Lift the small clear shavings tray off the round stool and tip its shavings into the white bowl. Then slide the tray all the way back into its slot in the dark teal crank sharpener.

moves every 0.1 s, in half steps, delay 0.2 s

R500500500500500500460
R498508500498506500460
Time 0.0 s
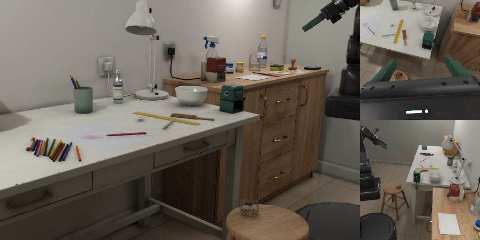C514 R620515675430563534540496592110e695430723

R494522499494518501460
R489538495490532499500
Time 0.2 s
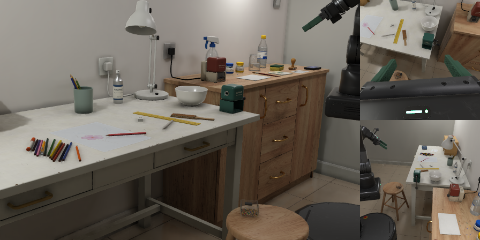C514 R620516675430563534541496591110e695429722

R487550491486542499460
R487558491482550502474
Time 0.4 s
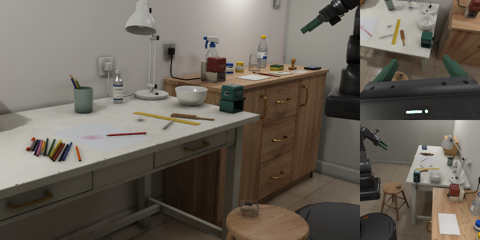C514 R619519674435564540551499586081e692428715

R487562493480554502500
R487564495480554502500
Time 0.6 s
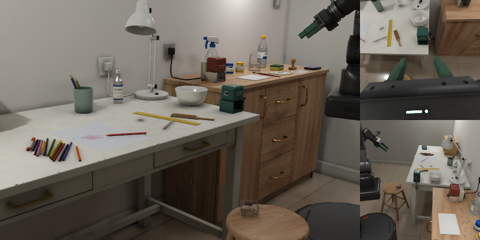C514 R617526673442567547566505575055e688428704

R487562493482554502500
R487562491482556504500
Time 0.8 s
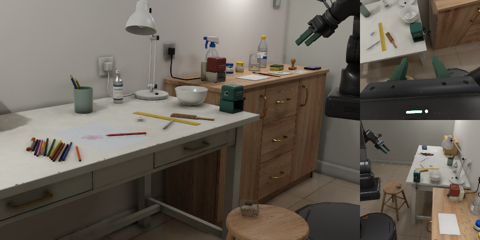C514 R616533672452570553580510559055e683429694

R489564491482556504500
R489566489480554504500
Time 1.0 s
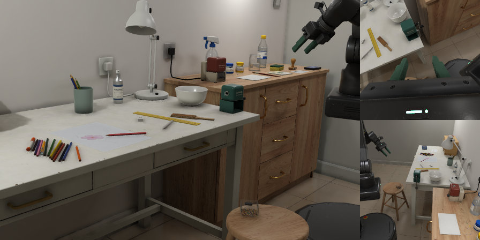C514 R614539671463573557590515540055e677431685

R489564487480554504500
R489564487482554504500
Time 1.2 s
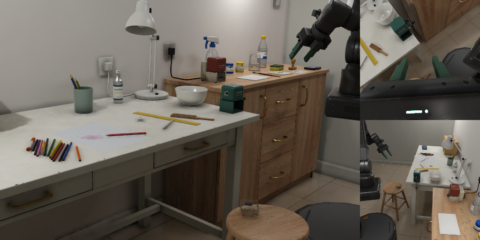C514 R613547670474577558596518520055e671433678

R488566485482554506500
R486568483482554506500
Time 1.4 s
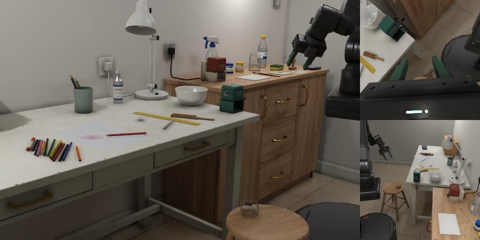C514 R612554668484580558598520498055e665436672

R486568481484556506500
R486570481484556506500
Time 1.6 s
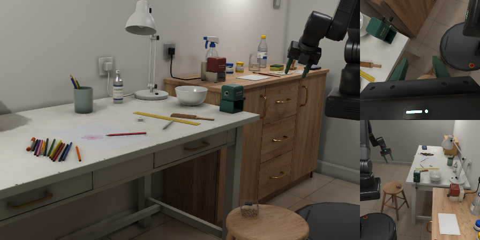C514 R611559667492583556596522482055e662438670

R486572479485554508500
R486572479485554508500
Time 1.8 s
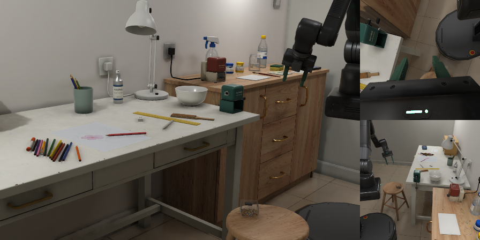C514 R609567664502586552589522461055e655442665

R486572477485556508500
R486572477487556507500
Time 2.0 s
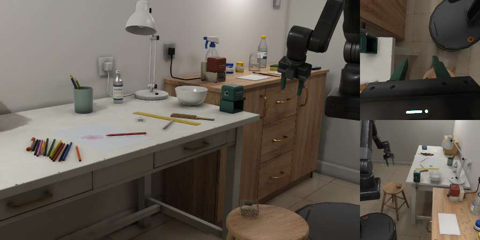C514 R607577661511589544575522438055e646448660

R486572477489556507500
R486572477489556507500
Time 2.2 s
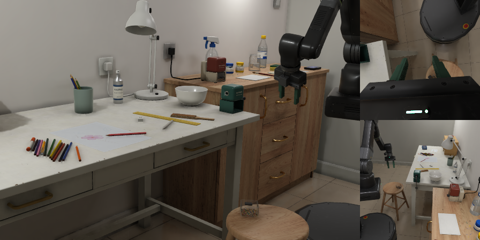C514 R605585659517591537560520422055e639453658

R486570477487556507500
R484568478487556507500
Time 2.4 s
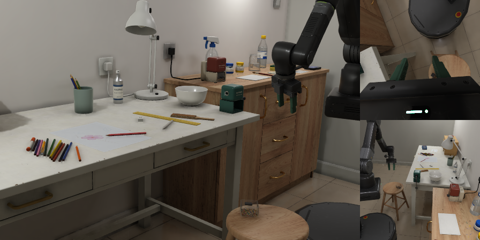C514 R604591657521593531546519413055e636456657

R483566476488556505500
R481564476490556505500
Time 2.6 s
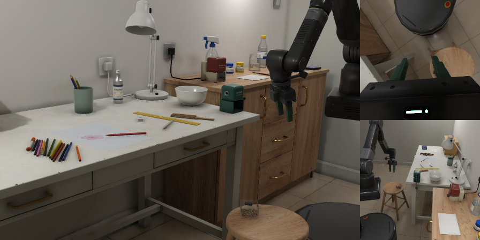C514 R602599654524595522526516405055e631460656

R482562478490556505500
R480560478488558503500
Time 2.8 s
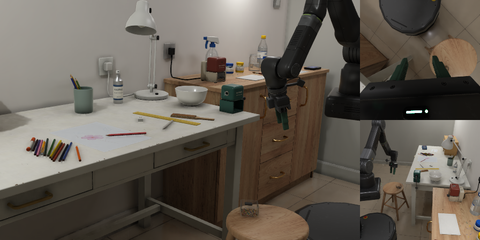C514 R600606651526596513505512401055e626465655

R478558478488558503500
R474556481490556501500
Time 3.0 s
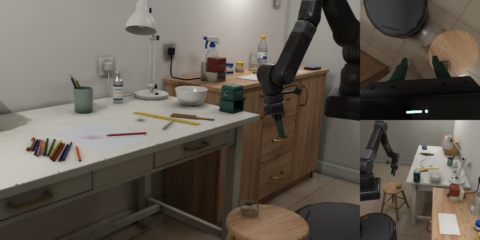C514 R597615648526596502478508403055e618473654

R472554479490556501500
R470552481490558501500
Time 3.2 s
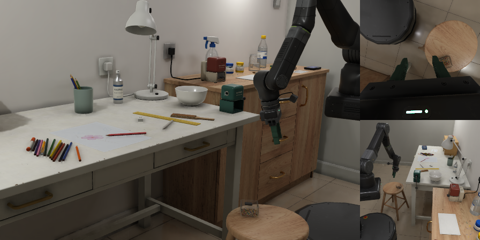C514 R595621646525596493458504409055e614478655

R470552483490558501500
R466552485490556499500
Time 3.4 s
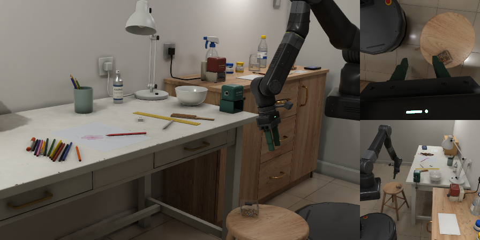C514 R591627644523596484439501421055e610483656

R465550488492556499500
R463550490492558499500
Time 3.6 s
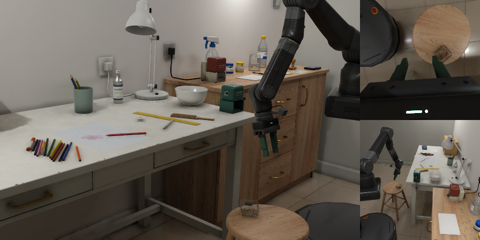C514 R587633642519595476424499435055e606488657

R461552490490558499500
R457556494490556497500
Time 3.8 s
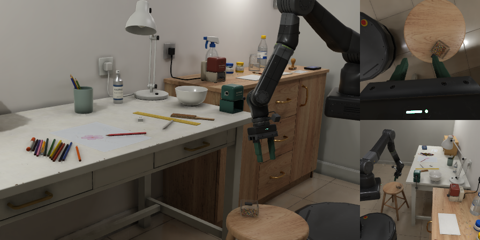C514 R583639641514594470412498453055e602493658

R455560496492556497500
R458566500492554497500
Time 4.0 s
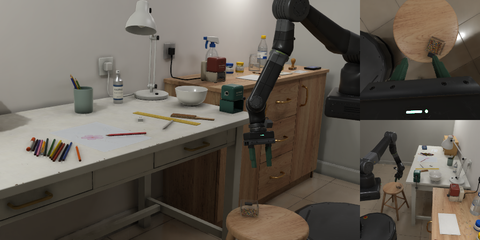C514 R578645640508593464404498473055e598499660

R462572502492550497500
R472568503494538499500
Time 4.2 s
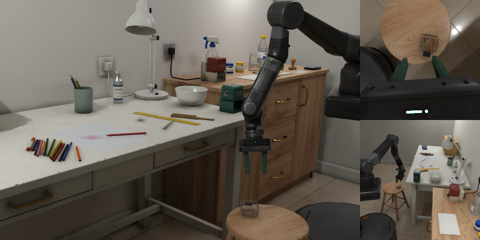C514 R574652640501592461400499494055e595506662

R486554501496522500500
R496532500498510500500
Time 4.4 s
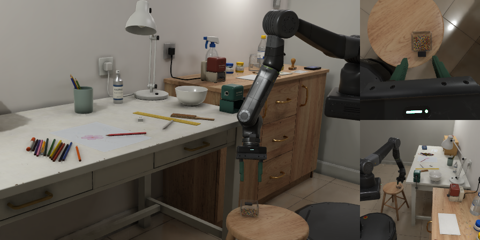C514 R570660640496591459400500509055e592514663

R500512500
hold
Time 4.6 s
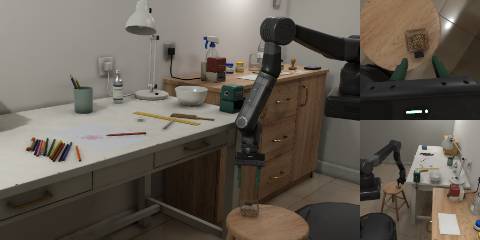C514 R569664640495591458401500513055e591518664

hold
hold
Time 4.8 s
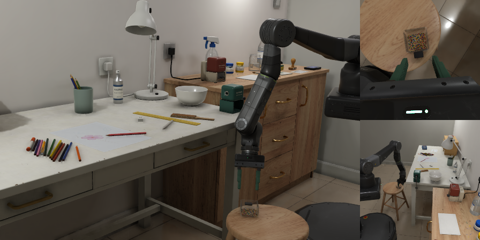C514 R569665640494591458401500514055e591519664

hold
hold
R504496500
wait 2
R502502500500498500492
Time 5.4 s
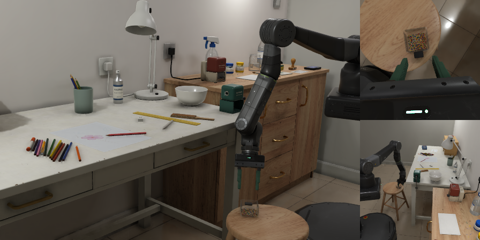C514 R570664640494591458401500514055e591518664

R504520496500496500500
R503542492500492500500
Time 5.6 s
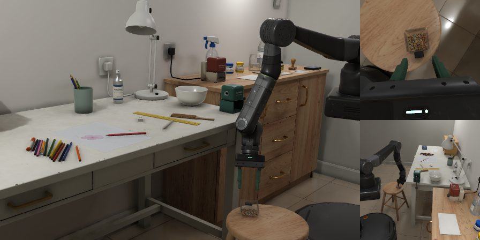C514 R570664640495591458401500513055e591519663

R503554490
R503554492500496500500
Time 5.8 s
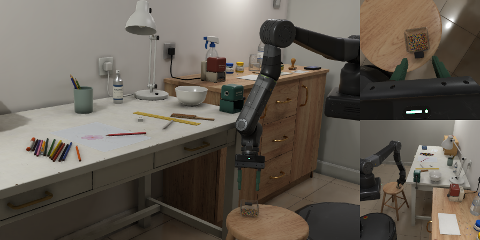C514 R570666639495591458401500512055e591520663

R502544496
R500530498498500502460
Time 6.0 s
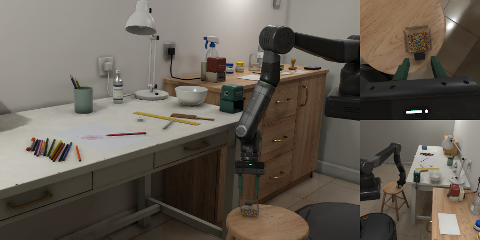C514 R570672638497591458400501509047e591526662

R500514498498500502460
R502502496500500500472
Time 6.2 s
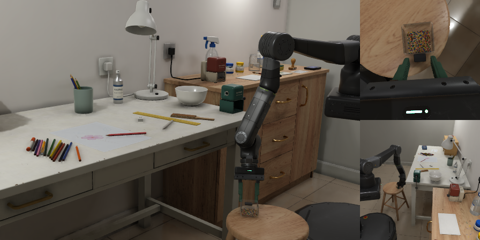C514 R570678637497591458400501508038e591533661

hold
R502502498
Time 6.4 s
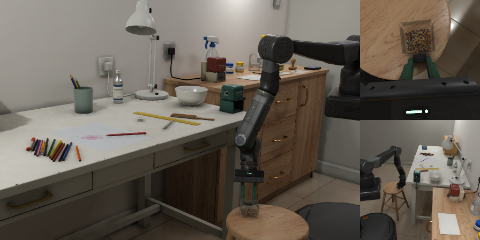C514 R570679637497590457400500508027e591533661

hold
hold
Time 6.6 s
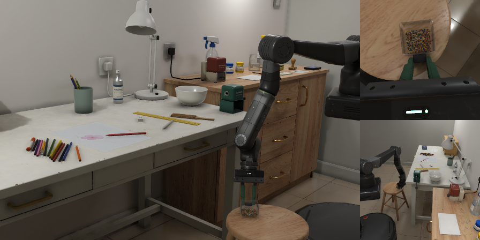C514 R570679637497591458400500508027e591533661

hold
R502480500
R502456498
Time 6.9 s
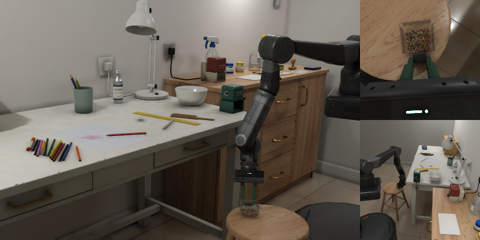C514 R570679637497590458400500508027e591533661

R503426494
R509410489502500502500
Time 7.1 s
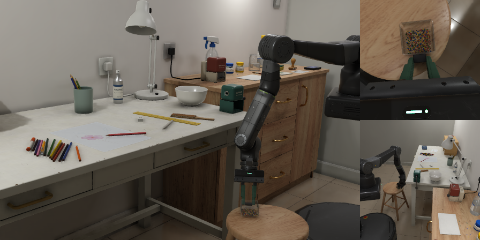C514 R570676637497591458400500508027e591529661

R518400480504500502500
R529400471504500500500
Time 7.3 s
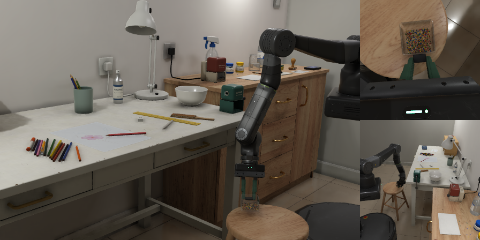C514 R570668636496591458400500509027e593520660

R535402466504500502500
R537404464504500502500
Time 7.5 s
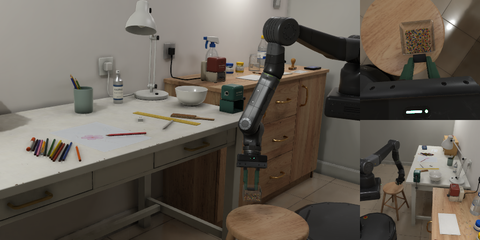C514 R573657633496591460400499509027e597509657

R537402468502502502500
R528400475
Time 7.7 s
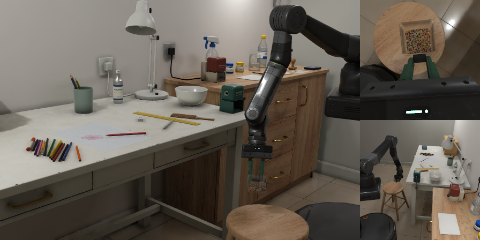C514 R575650630495592461400499509027e599504655

R509396487
R490396501498500498500
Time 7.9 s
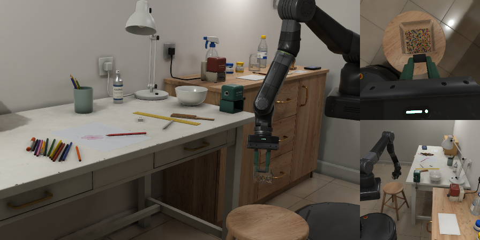C514 R580636626494592462400498510027e608488652

R468404519496500498500
R449416535496498498500
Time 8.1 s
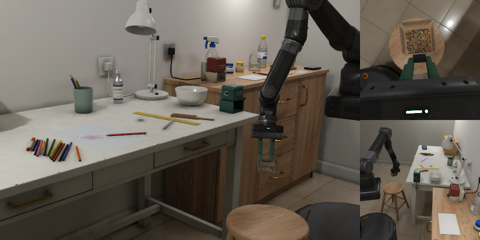C514 R580625625494592462400498510027e613479655

R441426550496498496500
R438432559
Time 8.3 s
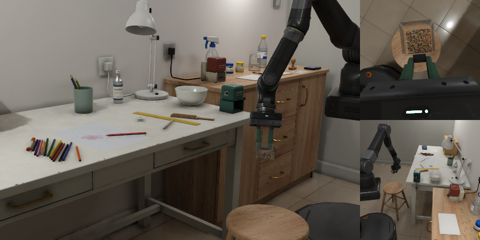C514 R577617627495592460400498510027e614476658

R438440567
R439444569500500498500
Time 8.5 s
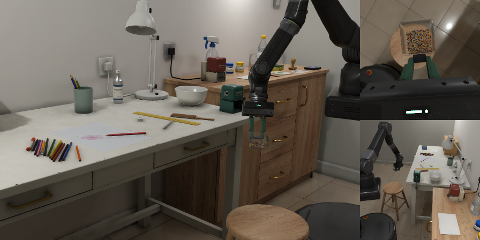C514 R569608634497591459400500509027e613469668

R441448574502500498500
R444450578
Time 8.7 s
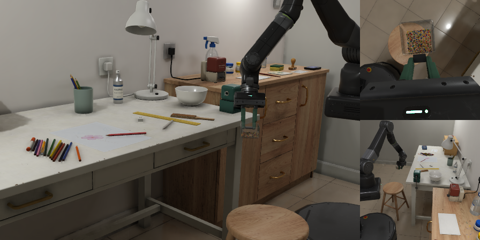C514 R562601641497591459400501509027e612467674

R446454582504500500500
R448456586504500500500
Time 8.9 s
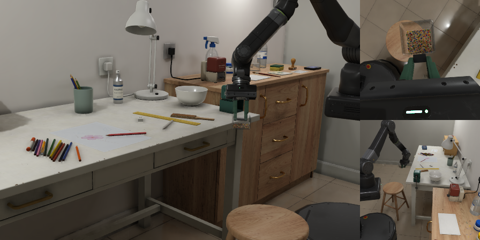C514 R556596649498591459400502509027e611466680

R449460588506502499500
R449464590506502499500
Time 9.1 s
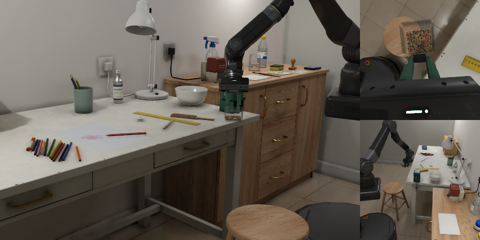C514 R550591658498592461400502508027e611465685

R451468591508502499500
R451472593508502499500
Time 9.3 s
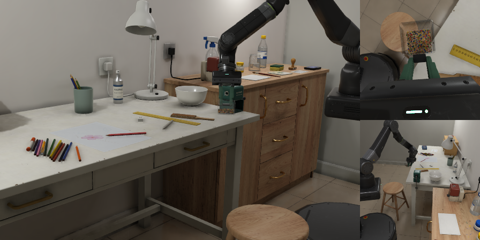C514 R544587668498593462400502509027e609465690

R449476594510504499500
R449478596512504499500
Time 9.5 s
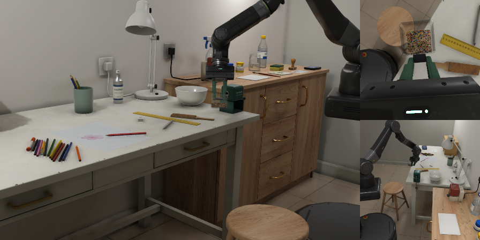C514 R539584678499594465401502510027e608466695

R454482597514504501500
R456484601514504501500
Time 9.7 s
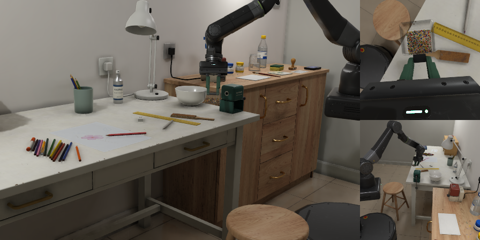C514 R533581688499595469401503512027e606468699

R460484605516506498500
R468482606518506496500
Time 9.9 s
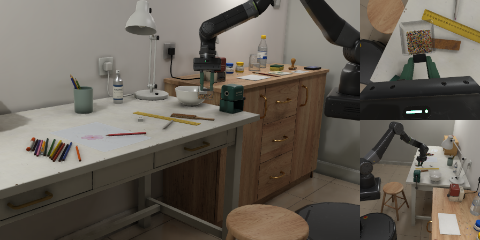C514 R528580698499596474401502513027e604470703

R477478607520504496500
R485476610522504496500
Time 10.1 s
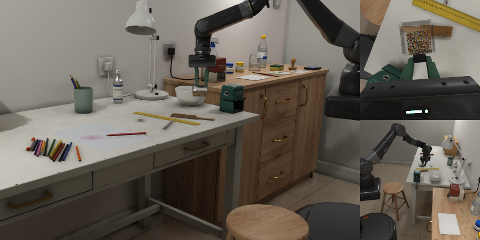C514 R523578710499598479401503516027e602473707

R491474611526504495500
R497474613527502493500
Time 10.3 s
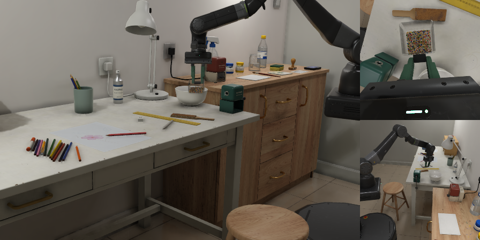C514 R521576722501599487401503517027e600474711

R503476612529500491500
R506478614533500489500
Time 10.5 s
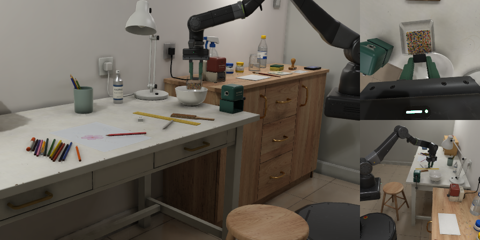C514 R520574731502600494402503519027e600475713

R507480608535498486500
R506484598535496486500
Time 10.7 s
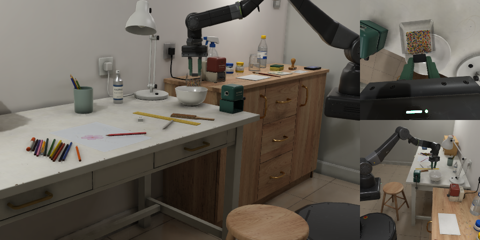C514 R520571746507600507402505519027e598478717

R503488574529494489500
R503492550521496492500
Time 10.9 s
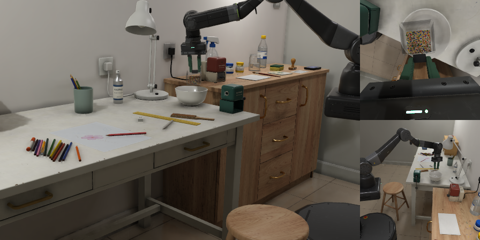C514 R521569758512597520402508519027e596482719

R502496524512498495500
hold
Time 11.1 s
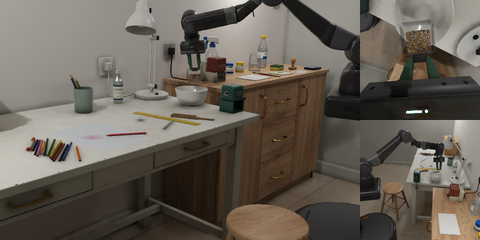C514 R521568764514595528402510519027e596483720

hold
hold
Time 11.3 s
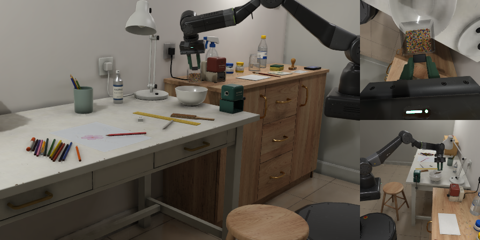C514 R521568767517593533402511518027e595485720

hold
hold
